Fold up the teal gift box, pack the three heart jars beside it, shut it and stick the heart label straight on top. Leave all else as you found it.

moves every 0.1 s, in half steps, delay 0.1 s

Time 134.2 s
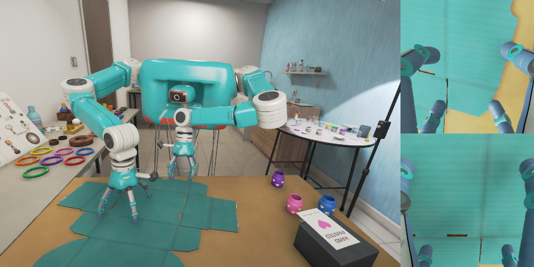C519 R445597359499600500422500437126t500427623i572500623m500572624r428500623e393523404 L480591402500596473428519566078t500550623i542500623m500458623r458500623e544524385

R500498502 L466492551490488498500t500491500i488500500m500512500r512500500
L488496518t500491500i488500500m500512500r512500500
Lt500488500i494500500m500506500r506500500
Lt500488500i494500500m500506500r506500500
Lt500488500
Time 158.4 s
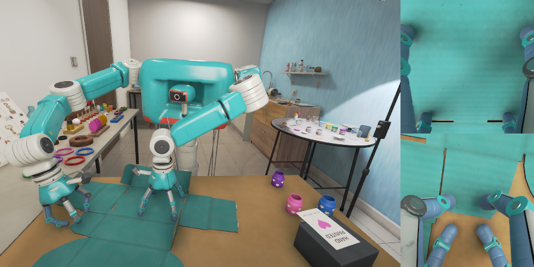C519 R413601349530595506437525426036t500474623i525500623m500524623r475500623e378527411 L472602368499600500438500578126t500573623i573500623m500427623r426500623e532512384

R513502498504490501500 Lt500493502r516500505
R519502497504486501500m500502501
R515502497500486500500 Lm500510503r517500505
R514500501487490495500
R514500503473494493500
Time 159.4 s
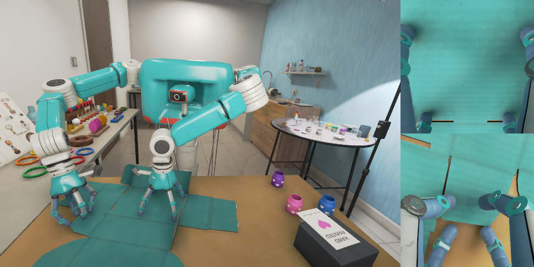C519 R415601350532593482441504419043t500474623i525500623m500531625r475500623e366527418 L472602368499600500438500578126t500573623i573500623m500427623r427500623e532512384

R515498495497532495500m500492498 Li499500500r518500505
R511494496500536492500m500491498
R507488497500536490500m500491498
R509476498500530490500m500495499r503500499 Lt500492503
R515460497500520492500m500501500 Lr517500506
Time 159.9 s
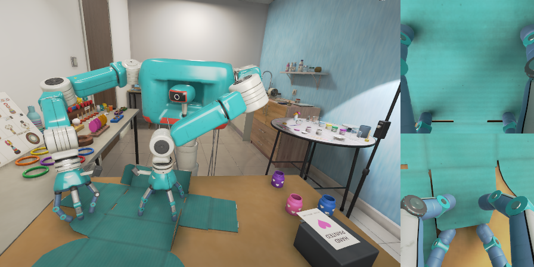C519 R417599349529591470420506441035t500474623i525500623m500523623r472500624e363526420 L472602368500600500438500578126t500573623i573500623m500427623r427500623e532512384

R527450497r505500498
R538450495498498498500r505500498
R548460493500492498500r505500498 Li499500501m500512504
R557474490503488496500r504500499
R559494489507486495500
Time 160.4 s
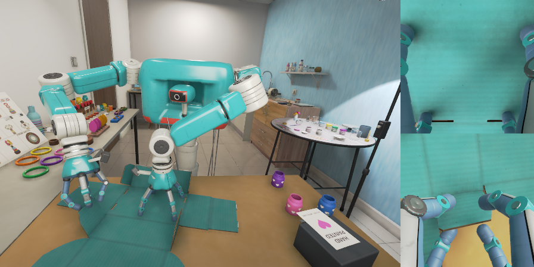C519 R428587348532590470420509441037t500474623i525500623m500525623r475500623e365521417 L472602368500600500438500578126t500573623i573500623m500427623r428500624e532512384

R561512489509486494500 Li499500501
R561524489512486492500
R557530488512488492500
R549538491507492493500
R536542493503496494500 Lr517500505
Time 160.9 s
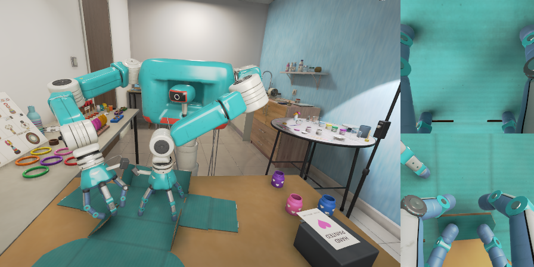C519 R443593346540590482428519434037t500474623i525500623m500525623r477500622e379527410 L472602368500600500438500578126t500573623i573500623m500427623r428500624e532512384

R519530495r500500501 Lr517500504
R507512497r499500501 Lm500512504
R500504498r498500501
R498500498
R482476499502502502500r498500501 Lr516500505
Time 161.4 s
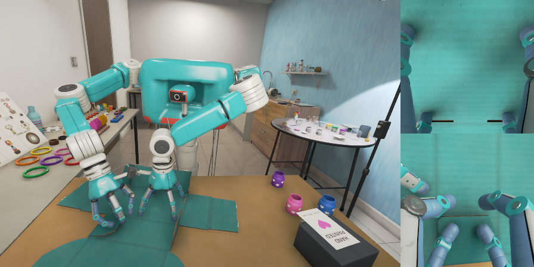C519 R446597346542589482428520433037t500474623i525500623m500525623r477500623e382530410 L472602368499600500438500578126t500573623i573500623m500427623r427500623e532512384

R464448499501502506500r497500501
R451432499500502512500 Li498500501
R448432496500502520500r498500500
R444464485497506536500r500500499
R442500473494510552500 Li498500500
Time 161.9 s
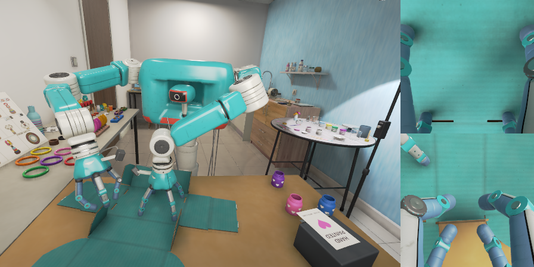C519 R433583345525595480424507435037t500474623i525500623m500525623r474500623e376517409 L472602368500600500438500578126t500573623i573500623m500427623r427500623e532512384

R460510476495508540500
R484504487
Lm500513504
Li498500501
Lt500493502
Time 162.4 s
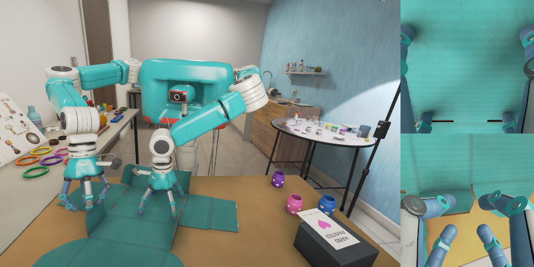C519 R428584342508597477422492438037t500474623i525500623m500525623r475500623e379515407 L472602368500600500438500578126t500573623i573500623m500427623r428500623e532512384

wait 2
R500500500 Li498500502
hold
Lt500493503
R501502496
hold
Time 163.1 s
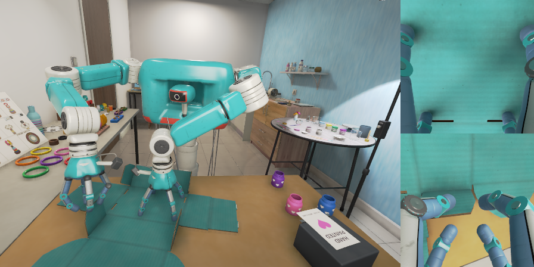C519 R428584342508597477422492438037t500474623i525500623m500525623r475500623e379515407 L472602368500600500438500578126t500573623i573500624m500427623r428500623e532512384

R500502498502500500500t500506500i495500500m500495500r504500501
R501506496
R501516496t500506500i495500500m500495500r504500500 Li497500500
R500532498t500506500i495500500m500495500r506500500 Lm500513505
R500540498t500506500i495500500m500495500r506500500
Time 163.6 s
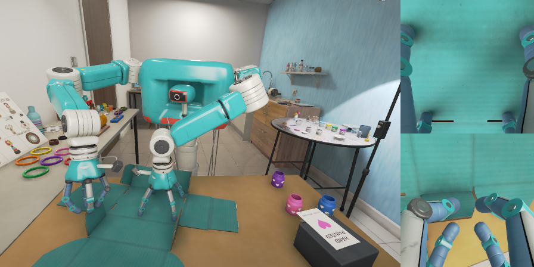C519 R428588342508597478422492438024t500482624i520500623m500519623r480500623e380517407 L472602368500600500438500578126t500573623i573500623m500427623r428500623e532512384

R499544496t500506500i495500500m500495500r506500500 Lt500493502r515500505
R499536496t500506500i495500500m500495500r506500500 Lm500513504
R500518498t500506500i495500500m500495500r506500500
Rt500506500i494500500m500495500r506500500
R498500498t500506500i494500500m500495500r506500500
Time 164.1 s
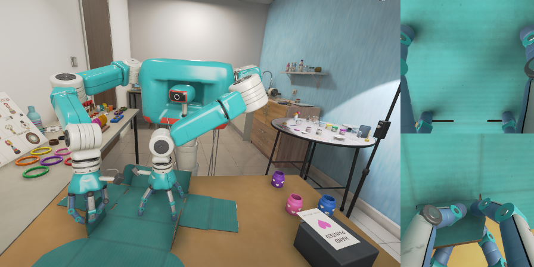C519 R428595342508597478422492438008t500491624i512500624m500513624r488500624e382520407 L472602368500600500438500578126t500573623i573500623m500427623r428500624e532512385

Rt500501499i494500499r507500499 Li497500502
Ri494500500m500499500r502500499
R500498500i494500500m500500499
R501494504498500500500t500508497i494500496m500492496r509500495 Lr514500504
R504486513494500501500t500512494i487500491m500484491r517500491
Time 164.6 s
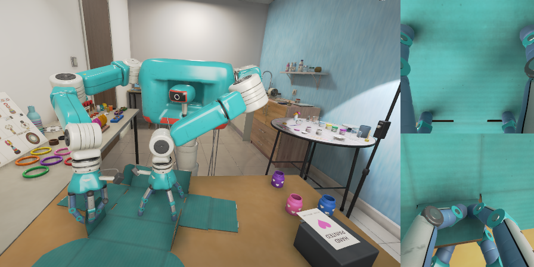C519 R428594343508597477422492438006t500492623i508500625m500512624r490500624e381520407 L472602368500600500438500578126t500573623i573500623m500427623r428500624e532512384

R507474530487500502500t500515492i482500487m500479488r522500487
R510468545481500503500m500482489
R512472555481500503500i482500488m500483490
R513482561484498501500r519500488
R514496564488498500500m500484491
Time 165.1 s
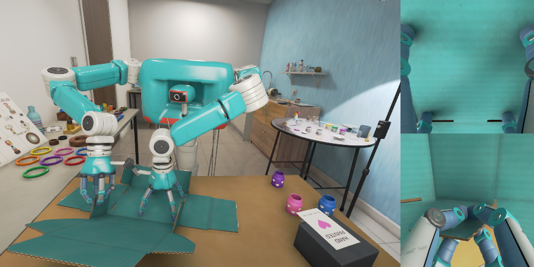C519 R430588353505592462422480440002t500493624i507500623m500508622r492500624e371516412 L472602368500600500438500578126t500573623i573500623m500427623r428500623e532512384

R516508564494500499500
R517522562500500500500
R517530552 Lm500513504
R514532533 Lr513500504
R511532516 Lm500513503
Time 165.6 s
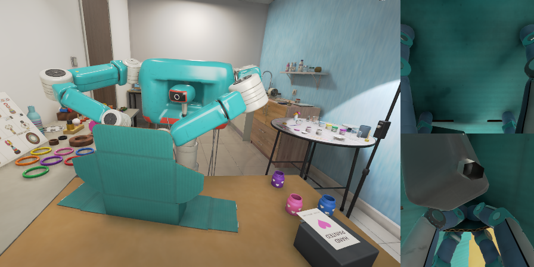C519 R433591366504590457422476442004t500493624i507500623m500510623r492500624e368519414 L472602368500600500438500578126t500573623i573500623m500427623r428500623e532512384

R509530504 Li496500501
R508532500i483500489m500481488r519500488
hold
Li496500502m500512504
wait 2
R506526499505496497500 L502518502t500490501i490500501m500513501r511500501
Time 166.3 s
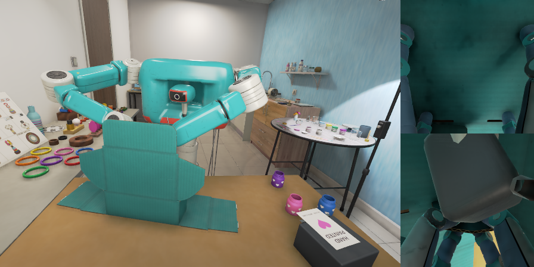C519 R433592366503590457422476442004t500493624i507500623m500510623r492500623e369520414 L472602368500600500438500578126t500573623i573500623m500428623r428500623e532512385

R506524499 L502504502t500487500i487500500m500514500r513500500
L502490502
L504478501t500490500i488500500m500513500r511500500
L505466495498500502500t500494500i488500500m500513500r511500500
R506522501 L509466494496498501500t500495500i488500500m500513500r511500500
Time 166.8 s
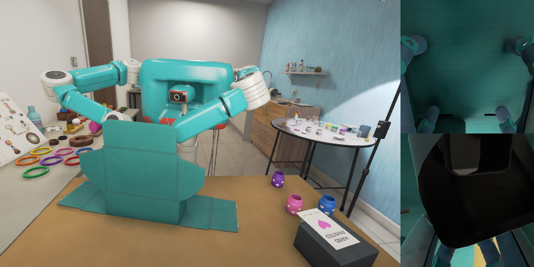C519 R434592366504590457422476442004t500493624i507500623m500510623r492500623e369519414 L472598368499600499438500578098t500557623i556500623m500446623r444500623e534509384

L516468493494500501500t500496500i488500500m500513500r511500500
L518468491494500501500t500494500i488500500m500512500r511500500
L520462494491502502500t500492500i488500500m500512500r511500500
L521460496491502504500t500491500i488500500m500512500r512500500e525456497
L521460498489502504500t500491500i488500500m500512500r512500500e523454498
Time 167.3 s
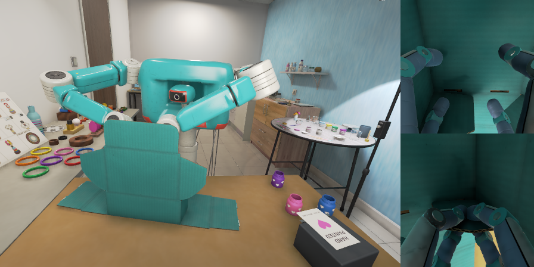C519 R434592366505590457422476441004t500493624i507500623m500510623r492500623e369520414 L477589366500600493437505578069t500547623i539500623m500464623r461500624e539500383

L519458495487502502500t500491500i488500500m500511500r512500500e526456501
L521458496487502502500t500488500i493500500m500505500r508500500
L520456500487500502500t500488500i495500500m500504500r506500500
L520454504487500502500t500487500i496500500r504500500
L519452508486500501500t500491497i484500495m500515495r516500494
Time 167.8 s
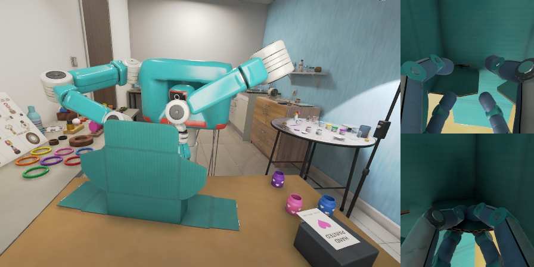C519 R434592366505590458422477442004t500493624i507500623m500510623r492500623e369519414 L483577366498598482437513577042t500530623i527500623m500474623r473500624e546488383

L520454512482500501500t500497500i498500500m500501500r502500500
L521456516480500500500t500499501
L521464526473498501500t500500501r494500502
L522478535467498502500
L520506536465498502500
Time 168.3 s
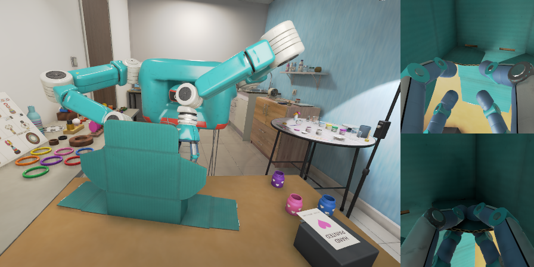C519 R434592366505590458422477442004t500493624i507500623m500510623r492500623e369519414 L488567372496592460437529572036t500525623i524500623m500476623r475500623e550477386

L516532532467498502500
L514548525473500501500
L513552519477500502500
L508550520477500502500
L504542521477500502500e452556497
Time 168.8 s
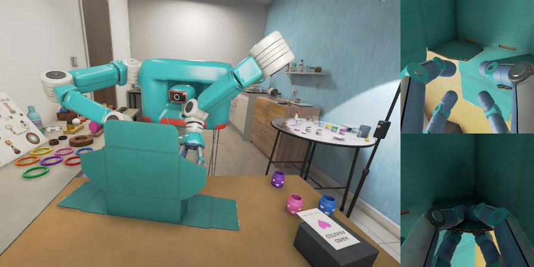C519 R434592366505590458422477442004t500493624i507500623m500510623r492500623e369519414 L492579379495578438436545562036t500525623i525500623m500475623r475500623e542489384

L501524514486500501500
hold
hold
hold
hold
hold
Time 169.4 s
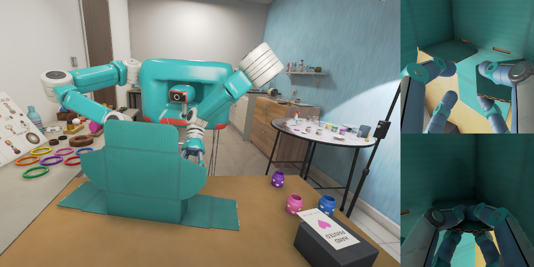C519 R434592366505590458422477442004t500493624i507500623m500510623r492500623e369519414 L492582381495574433436548559036t500525623i525500623m500475623r475500623e537493383

L498500498
L499502496
hold
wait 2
L502520500500498500500
L504544503
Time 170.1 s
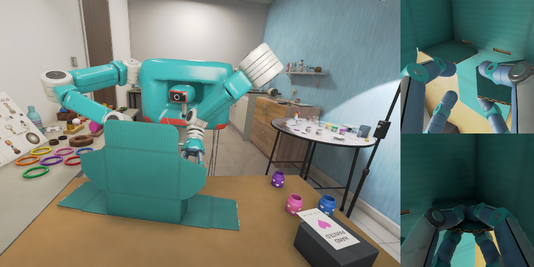C519 R434592366505590458422477442004t500493624i507500623m500510623r492500623e369519414 L492582380495574433435548559036t500525623i525500623m500475623r475500623e537494383

L504554503500496500500
L502552502
L501546496500498500500
L500538490
L498522479506500501500
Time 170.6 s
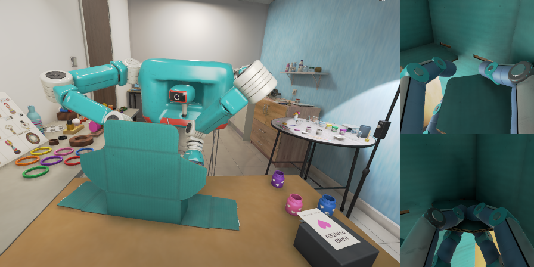C519 R434592366505590458422477442004t500493624i507500623m500510623r492500623e369519414 L493596380497574433434549557036t500525623i525500623m500475623r475500623e535506383

L493506470512502500500
L491500462514504501500
L489502459514504503500
L489502459511502504500
L487504461507502503500
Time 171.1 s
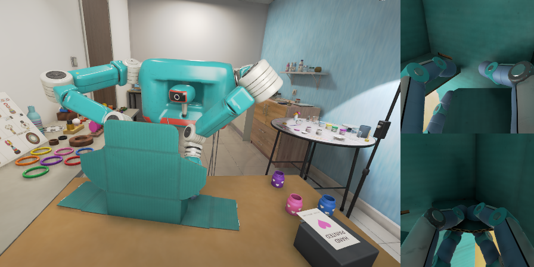C519 R434592366505590457422477442004t500493624i507500623m500510623r492500623e369519414 L491598373494581442435541564036t500525623i525500623m500475623r475500623e541502382

L485506463505504505500e506496499
L486506465505504507500e502500500
L490504478
hold
L496500497
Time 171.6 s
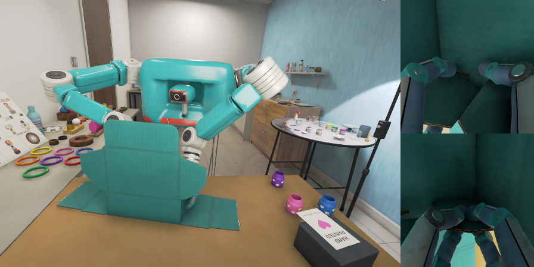C519 R434592366505590457422477442004t500493624i507500623m500510623r492500623e369519414 L488599366489583446435535567037t500525623i525500623m500475623r474500623e542501382

Lr501500500
Rt500517489i479500486m500477486r522500485 Lt500496500i496500500r501500500
R500518502t500524482i470500475m500468475r532500474 L496500497500500500500t500495500i495500500r500500501
R500514500t500527479i468500470m500465470r534500469 L496502497502500498500t500495500i495500500r500500501
R500508498i468500470r535500469 L498504500504500499500t500495500i495500500r499500500
R500504498i468500471 L496504499504500501500t500495500i495500500r499500500
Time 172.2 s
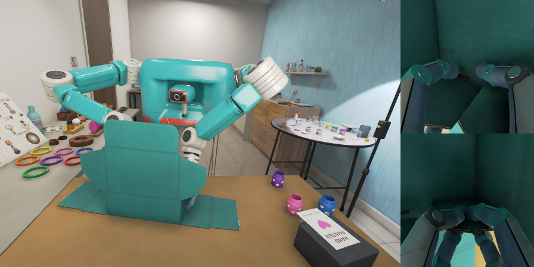C519 R434591366505591458422477442003t500493624i506500622m500510623r492500623e369519414 L488599366490584447435535568033t500521623i520500623m500474623r475500623e542501382

R501500496 L496504499504500501500t500495500i495500500
R503496496 L498504502504498499500t500495500i495500500
R503496496 L498504502504498499500t500494500i494500500
L495504503504500499500t500494500i494500500
L495504503504498499500t500494500i494500500
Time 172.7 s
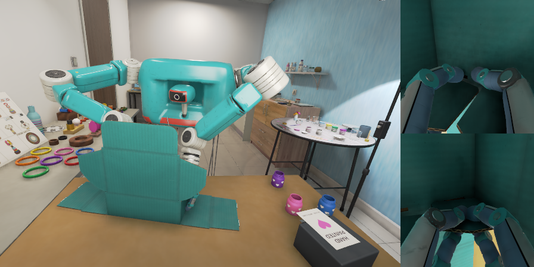C519 R434591365504591459422477441002t500493623i506500622m500509623r492500623e369518414 L488600366489586450436532569025t500514624i513500624m500475623r477500621e542500382

L495504503504498499500t500493499i494500499
L495504503t500499499i494500499
L495506503i494500500
L495510503t500493496i492500495m500508497r503500499
L495516503t500482490i480500485m500523490r517500493
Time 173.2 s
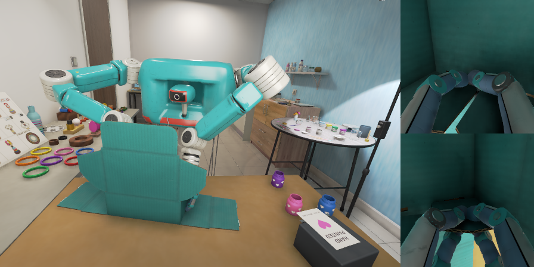C519 R434591365504591459422477441002t500493623i506500622m500509623r492500623e369518414 L489600366490587452436531570022t500511623i506500624m500475623r479500621e542500382

L495520503t500475482i471500472m500532480r527500484
L498522502t500475481i472500473m500528481r526500483
L497522504r521500486
Lm500524483
Lt500477483
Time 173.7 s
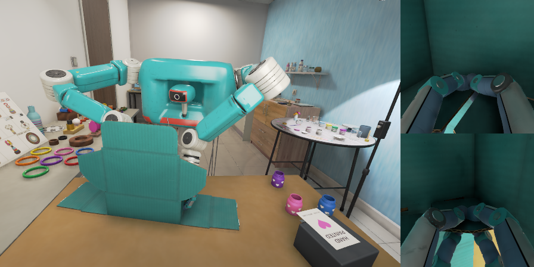C519 R434591365504591459422477441002t500493623i506500622m500509623r492500623e369518414 L488601366488588454436528571007t500506621i503500621m500486619r488500618e543501382

hold
Rt500521486i474500480m500472479r529500478
R504496501t500507496i490500494m500489494r511500494
Rt500499500i501500500m500501500r499500500
R502494500t500498500i502500500m500502500r498500500
R500492502t500497500i503500500m500503500r496500500
R497484506t500497499i503500499m500504499r496500499
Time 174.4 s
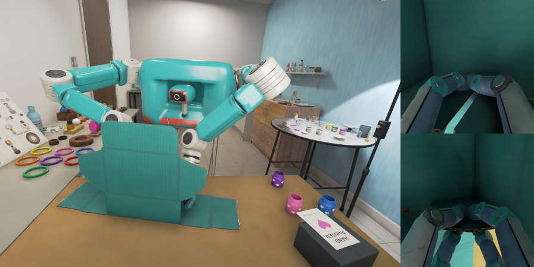C519 R434590365505591459423478441008t500490624i509500623m500512624r490500624e369518414 L488601366488588454436528571007t500506621i503500621m500486619r488500618e543501382

R494472511t500488499i512500500m500512499r488500499e489476502
R491460517t500485499i515500500m500516499r486500499
R484456521m500510500r489500500
R470468521506498499500t500495500
R452486517513494494500
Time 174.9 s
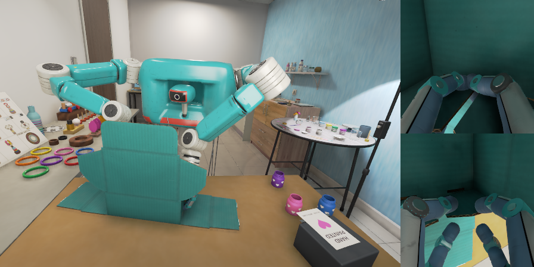C519 R432582370506591459423478440037t500475623i523500623m500525623r476500623e363511416 L488601366488588454436528571007t500506621i503500621m500486619r488500618e543501382

R424514514522488490500
R398538513529484487500
R386550511534482484500
R384552509534480484500
R386554509532480484500
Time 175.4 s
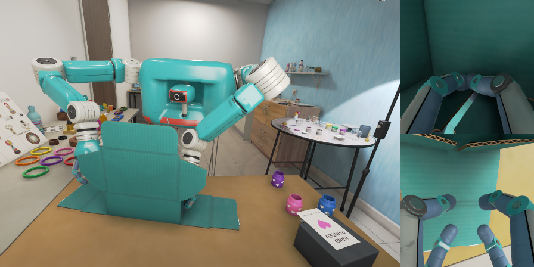C519 R411588374518596480429499430037t500475623i525500623m500525623r475500623e351509428 L488601366488588454436528571007t500506621i503500621m500486619r488500618e543501382

R396552511530482483500
R436546506525488488500
R480538500517494495500
R500520498510498500500
hold
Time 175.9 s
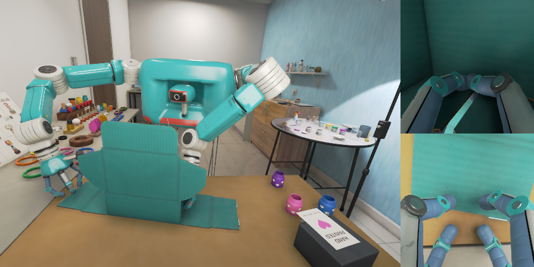C519 R391601377531595507439525425036t500475623i525500623m500524622r475500623e350517431 L488601366488588454436528571006t500506621i503500621m500486619r488500618e543501382

R500504502m500501501
hold
R502502500m500502502
R508502501502494502500
R514502501502488500500m500503502
R520502500502486500500
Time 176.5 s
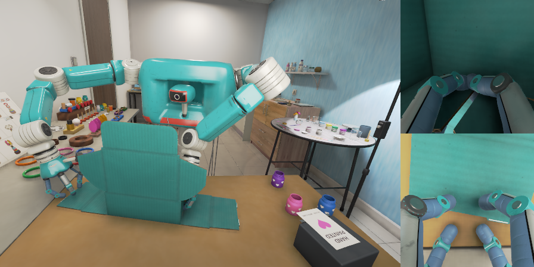C519 R391601377529595509441525424035t500475623i525500623m500523622r475500623e351517430 L488601366488588454436528571006t500506621i503500621m500486619r488500618e543501382

R518502499500486500500m500504502
R514500503486490497500m500504502
R513498507469494492500m500504502
R511496508459496488500
R511496506461498489500
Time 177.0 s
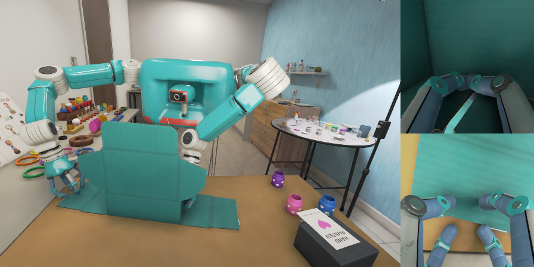C519 R393601378530595498447515417040t500475623i525500623m500528624r476500623e346516436 L488601366488588454436528571006t500506621i503500621m500486619r489500618e543501382

R512496502473512493500r499500501
R515496497487526493500m500498500
R515498495497532495500m500496499
R515496495499534496500r498500501
R509490496498538491500m500495499e495492507
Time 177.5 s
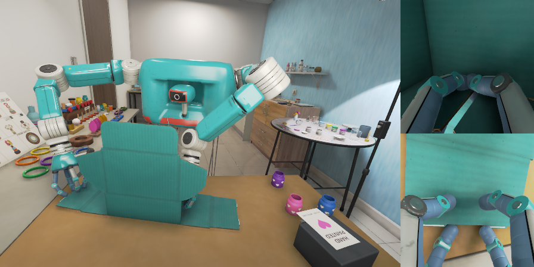C519 R394601378530592477432504427041t500475623i525500623m500529625r476500623e343515441 L488601366488588454435528571006t500506621i503500621m500486619r489500617e543501382

R504480499498538487500m500495499
R510448500500526490500m500498499
R523414498499512494500
R541398498m500501500r503500500
R555400498m500501500r504500499
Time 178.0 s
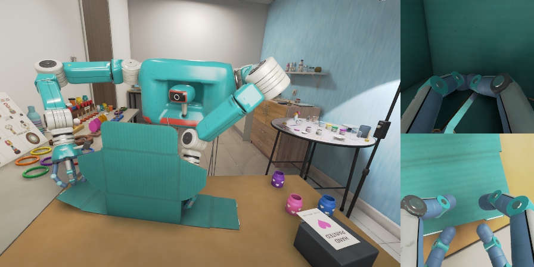C519 R396588377529590469417507444036t500475623i525500623m500524623r472500624e341507444 L488601366488588454436528571006t500506621i503500621m500486619r489500618e543501382

R568408497502498498500
R579418493507496497500r504500499
R591434491509492498500e535480442
R600450490511490498500r503500499e548486430
R598472488519486495500
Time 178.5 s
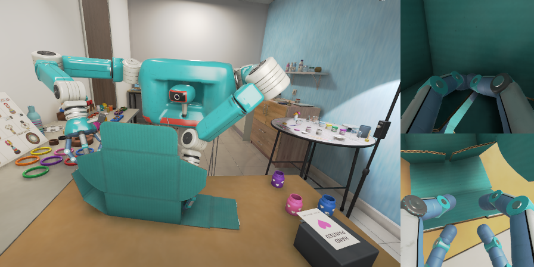C519 R416567375531591474420511441037t500475623i525500623m500525623r475500623e348501432 L488601366488588454436528571006t500506622i503500621m500486619r489500617e543501382

R592490487525484495500
R586502488525486495500
R583508489518488493500
R579522493509494485500
R572538493502498478500r499500500
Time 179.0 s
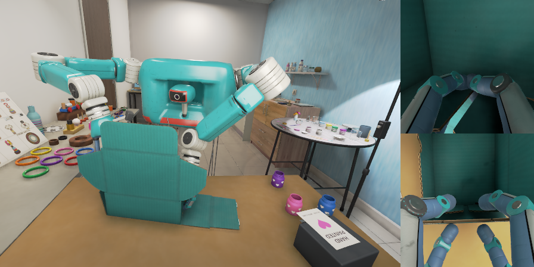C519 R441566372539592496429527435037t500475623i525500623m500525623r477500622e364507416 L488601366488588454435528571006t500506622i503500621m500486619r489500617e543501382

R558560495498500477500
R544568494497500481500r499500501
R523548496498500489500r499500501
R507520497
R498504498500500498500r499500500
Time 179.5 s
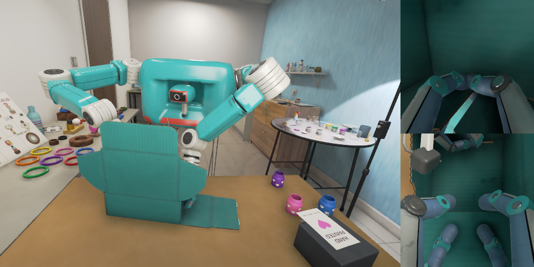C519 R453579371552585495434537435037t500475623i525500623m500525623r476500623e368518414 L488601366488588454435528571006t500506622i503500621m500486619r489500617e543501382

R498498500
R492466500501500504500
R480434500500500512500e491444496
R455422502501500516500e476434508
R428432505501500514500e461440523
